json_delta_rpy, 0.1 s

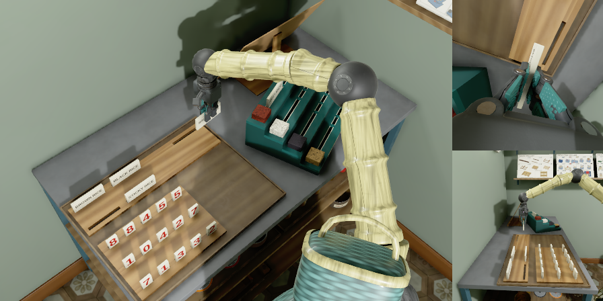R 908 -213 127, 2 0 -100, 96 26 2, 8. Base. Camera -47 293 1337, 52 -31 -80, -52 -85 0

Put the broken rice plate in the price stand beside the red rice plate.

{"arm": {"position": {"x": -8.2, "y": -18.9, "z": 11.6}, "rotation": {"roll": 0.0, "pitch": 0.2, "yaw": 0.8}, "grip": 0.00}}
